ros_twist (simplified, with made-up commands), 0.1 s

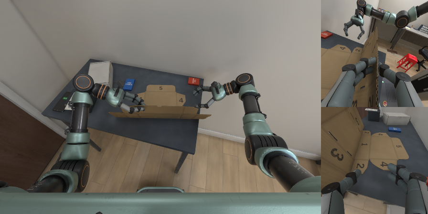R 589 -197 852, 6 82 -57, 99 0 11, 60, tips 0 -39 146, 12 37 146, -12 38 147. L 467 81 954, -12 -88 -46, -98 2 22, 0, tips 0 8 145, 12 -4 145, -12 -8 146. Base. Head 0 55. Camera 125 -1 1445, 57 0 -82, 0 -100 0

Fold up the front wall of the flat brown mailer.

right_twist: {linear: {x: -0.028, y: -0.027, z: -0.024}, angular: {x: 0.23, y: 0.30, z: -0.22}}
right_gripper: {position: 0.061}
right_thumb: {thumb_x: 0.000, thumb_y: 0.000, thumb_z: 0.000}
right_index: {index_x: 0.000, index_y: 0.000, index_z: 0.000}
right_middle: {middle_x: 0.000, middle_y: 0.000, middle_z: 0.000}
left_twist: {linear: {x: -0.120, y: -0.005, z: -0.106}, angular: {x: 0.06, y: 0.03, z: 0.09}}
left_gripper: {position: 0.000}
left_thumb: {thumb_x: 0.000, thumb_y: 0.000, thumb_z: 0.000}
left_index: {index_x: 0.000, index_y: -0.014, index_z: 0.005}
left_middle: {middle_x: 0.000, middle_y: 0.003, middle_z: -0.014}
cmd_vel: {linear: {x: 0.000, y: 0.000}, angular: {z: 0.00}}
head: {pan: 0.00, tilt: 0.00}
